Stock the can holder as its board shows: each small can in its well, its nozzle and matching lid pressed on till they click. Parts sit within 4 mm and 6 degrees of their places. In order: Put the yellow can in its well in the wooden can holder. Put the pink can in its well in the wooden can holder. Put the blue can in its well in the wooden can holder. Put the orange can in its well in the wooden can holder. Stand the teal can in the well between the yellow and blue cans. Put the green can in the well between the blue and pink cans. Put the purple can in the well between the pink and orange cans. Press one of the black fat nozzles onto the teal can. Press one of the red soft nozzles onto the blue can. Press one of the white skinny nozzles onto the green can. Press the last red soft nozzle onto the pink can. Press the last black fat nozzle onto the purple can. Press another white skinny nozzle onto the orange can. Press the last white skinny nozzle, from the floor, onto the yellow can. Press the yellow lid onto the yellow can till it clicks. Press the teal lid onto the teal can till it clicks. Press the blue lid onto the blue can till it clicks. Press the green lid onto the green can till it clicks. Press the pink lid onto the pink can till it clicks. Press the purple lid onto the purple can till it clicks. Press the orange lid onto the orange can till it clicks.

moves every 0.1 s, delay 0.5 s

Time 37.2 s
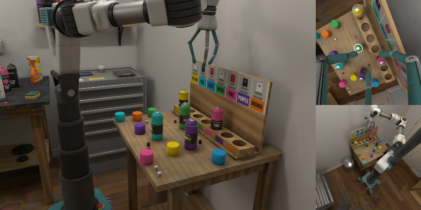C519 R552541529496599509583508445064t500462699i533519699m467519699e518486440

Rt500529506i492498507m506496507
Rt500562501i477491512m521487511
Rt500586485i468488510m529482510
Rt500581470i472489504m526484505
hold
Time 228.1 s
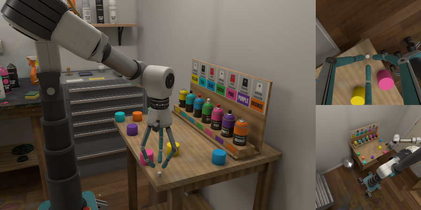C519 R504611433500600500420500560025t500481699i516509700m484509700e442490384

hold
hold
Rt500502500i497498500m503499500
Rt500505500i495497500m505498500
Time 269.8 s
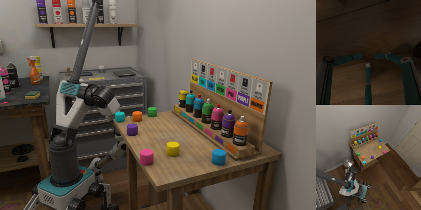C519 R387829659500600501407500537040t500473700i522513700m477513700e446693629

R499500503
R499500504m498500501
hold
Rm498500501
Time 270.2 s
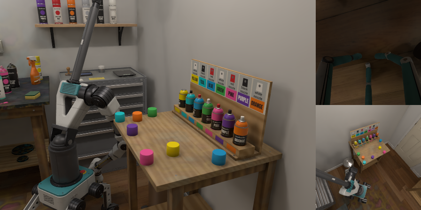C519 R386829659500600501407499537039t500473700i522513700m478513699e446693629

hold
hold
hold
R499500501
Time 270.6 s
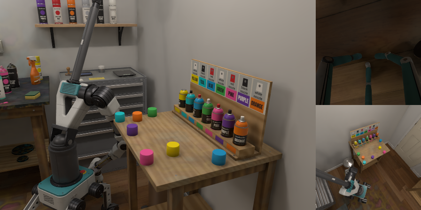C519 R386829660500600501407500537039t500473700i522513700m478513699e445693629

R499500502
R498500503m500498500
R498500503
R498500504m501499500
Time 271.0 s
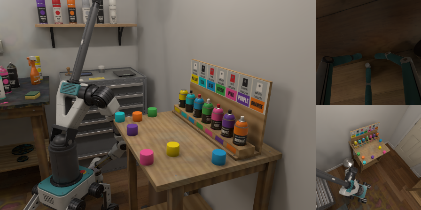C519 R386829660500600501407500537041t500473700i522513700m476514700e445693630

R499500504e496498507
R499501504e496499507
R499501504m500501500e495499506
R498500504e495500504
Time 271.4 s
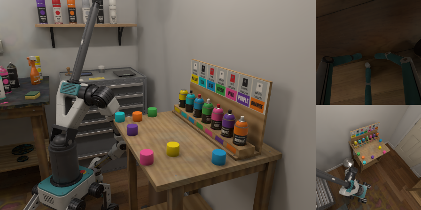C519 R386829661500600501407500537040t500473700i522513700m476513700e444693630

R498499505m500501500e495500504
R498499505e496500504
R497498506e496500504
R497497506e497500504
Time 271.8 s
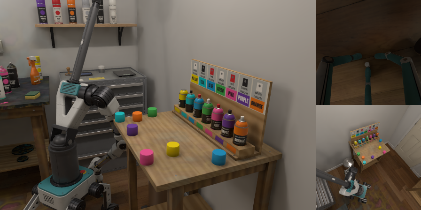C519 R385830662500600501407500537040t500473700i522513700m477512700e443693631

R497494506
R498490505
R499486504
R500485503
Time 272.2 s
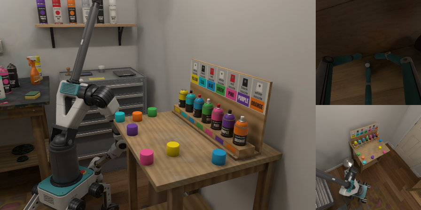C519 R385830663500600500407500537040t500473700i522513700m477513700e442693632

R499486502
R499489501
hold
R500497500
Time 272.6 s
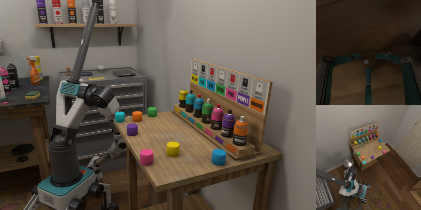C519 R384828665500600501407500537040t500473700i522513700m477513700e442693634

hold
hold
R500500501499497500500t500506500i495497500m505497500
R501501502499494500500
